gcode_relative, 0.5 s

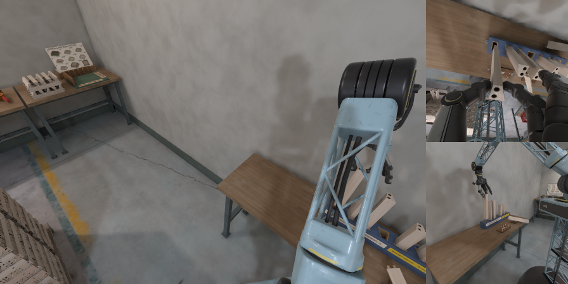R 526 -532 381, -21 9 -97, -61 -79 6, 20, tips 0 -23 176, 30 94 176, 0 21 178, -30 95 176. Base. Camera 25 192 1020, 76 -10 -64, -13 -99 0

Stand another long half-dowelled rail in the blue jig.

G91 G1 X3.3 Y0.4 Z-9.0 A0.0 B0.0 C-0.5 S5.9
